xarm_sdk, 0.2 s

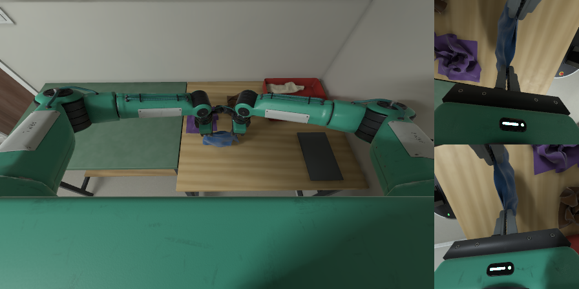R 558 -74 165, 7 14 -99, 100 0 8, 3. L 556 31 163, 7 -14 -99, -100 -1 -7, 5. Base. Head 0 60. Camera 124 0 814, 50 0 -87, 0 -100 0
right.set_servo_cartesian([557.8, -74.1, 164.6, 175.6, -8.3, 90.8])
right.set_gripper_position(27)
left.set_servo_cartesian([555.7, 30.7, 163.0, -176.2, -7.9, -89.9])
left.set_gripper_position(35)
base.move(0.0, 0.0, 0.0)
head.move(0.0, 59.9)

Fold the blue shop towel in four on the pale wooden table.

right.set_servo_cartesian([569.0, -77.2, 180.6, 175.7, -7.8, 90.7])
right.set_gripper_position(0)
left.set_servo_cartesian([566.8, 33.4, 180.1, -176.1, -7.6, -89.8])
left.set_gripper_position(15)
base.move(-0.1, 0.0, 0.0)
head.move(0.0, 60.0)
